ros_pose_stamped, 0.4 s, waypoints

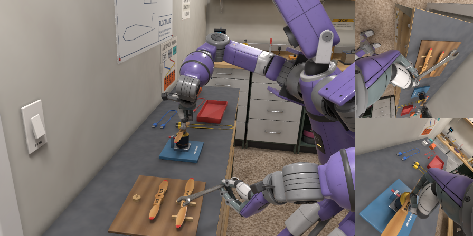R 458 -250 103, 0 1 -100, -14 -99 -1, 3, tips 18 33 106, 18 59 108, 6 44 69, -10 40 61. L 421 243 150, 43 -90 0, 0 0 100, 0, tips 16 -40 124, 24 -54 125, 6 -53 124, -10 -38 58. Base. Camera 623 916 583, -11 -93 -35, -99 12 1
right_pose: {position: {x: 0.4580, y: -0.2499, z: 0.1033}, orientation: {x: -0.998, y: 0.071, z: 0.002, w: 0.003}}
right_gripper: {position: 0.0027}
right_thumb: {thumb_x: 0.0178, thumb_y: 0.0335, thumb_z: 0.1060}
right_index: {index_x: 0.0183, index_y: 0.0587, index_z: 0.1076}
right_middle: {middle_x: 0.0063, middle_y: 0.0436, middle_z: 0.0687}
right_ring: {ring_x: -0.0100, ring_y: 0.0402, ring_z: 0.0608}
left_pose: {position: {x: 0.4206, y: 0.2433, z: 0.1499}, orientation: {x: 0.689, y: 0.155, z: 0.158, w: 0.690}}
left_gripper: {position: 0.0000}
left_thumb: {thumb_x: 0.0161, thumb_y: -0.0396, thumb_z: 0.1240}
left_index: {index_x: 0.0240, index_y: -0.0536, index_z: 0.1251}
left_middle: {middle_x: 0.0056, middle_y: -0.0528, middle_z: 0.1243}
left_ring: {ring_x: -0.0099, ring_y: -0.0381, ring_z: 0.0584}
base: {forward: 0.0000, left: 0.0000, turn_left: 0.000}

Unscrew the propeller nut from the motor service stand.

right_pose: {position: {x: 0.4587, y: -0.2518, z: 0.1028}, orientation: {x: -0.986, y: -0.166, z: -0.001, w: 0.002}}
right_gripper: {position: 0.0000}
right_thumb: {thumb_x: 0.0181, thumb_y: 0.0374, thumb_z: 0.1043}
right_index: {index_x: 0.0192, index_y: 0.0546, index_z: 0.1058}
right_middle: {middle_x: 0.0063, middle_y: 0.0446, middle_z: 0.0648}
right_ring: {ring_x: -0.0100, ring_y: 0.0412, ring_z: 0.0588}
left_pose: {position: {x: 0.4205, y: 0.2433, z: 0.1501}, orientation: {x: 0.689, y: 0.155, z: 0.158, w: 0.690}}
left_thumb: {thumb_x: 0.0180, thumb_y: -0.0642, thumb_z: 0.1132}
left_index: {index_x: 0.0207, index_y: -0.0420, index_z: 0.1201}
left_middle: {middle_x: 0.0051, middle_y: -0.0417, middle_z: 0.1181}
left_ring: {ring_x: -0.0099, ring_y: -0.0380, ring_z: 0.0584}
base: {forward: 0.0000, left: -0.0001, turn_left: 0.000}
